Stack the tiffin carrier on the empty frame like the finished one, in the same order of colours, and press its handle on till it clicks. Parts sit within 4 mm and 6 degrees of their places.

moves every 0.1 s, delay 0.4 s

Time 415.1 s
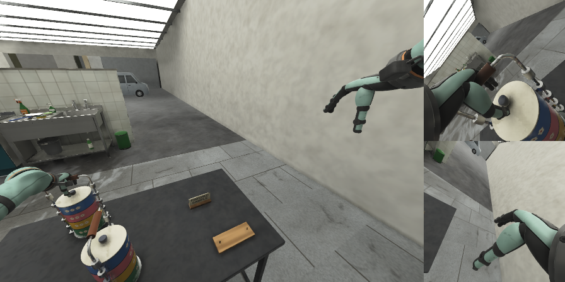C526 R580525334500598521502479598081t513490603i518589604m503590605e622533263 L346613367491598519543521412050t513492604i520430605m506430605e373578266

L498500500
R497498501
hold
hold
L500501499500500500500
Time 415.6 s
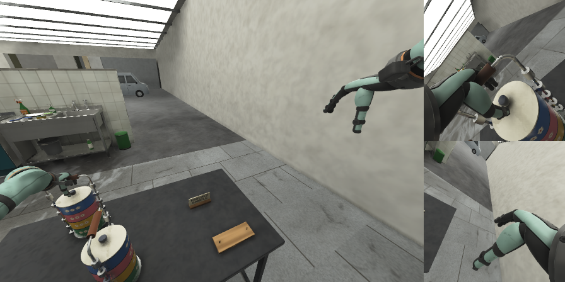C526 R580525334500598521502479598081t513490603i518589604m503590605e622533263 L346613367492598518543520412050t513492604i520430605m506430605e373577267

L500497498
L500486496
L502472495
L504460493
L506456488t500504500i500496500m500496500
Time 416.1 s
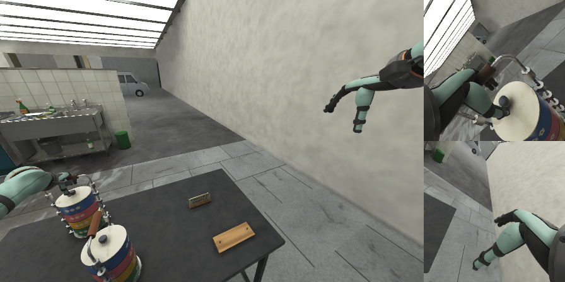C526 R580525334500598521502479598081t513490603i518589604m503590605e622533263 L346613367491598519543521412050t513492604i520430605m506430605e373577266

L510459480t500510500i500490500m500490500
L513467470t500514500i500486500m500486500
Re500501501 L519478460t500515499i500489500m500485500e490472460
Re500501501 L525486455i500492499e492493458
L524489456i500496499e494511462
